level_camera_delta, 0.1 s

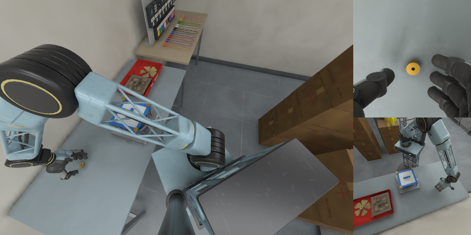R -595 754 100, 0 100 0, -6 0 100, 57, tips 0 -41 176, 30 39 178, 0 40 178, -30 39 178. Camera 805, 0 87 49, 100 0 0

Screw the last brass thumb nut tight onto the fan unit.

R499504500500500500501t500500500i500500500m500500500r500500500
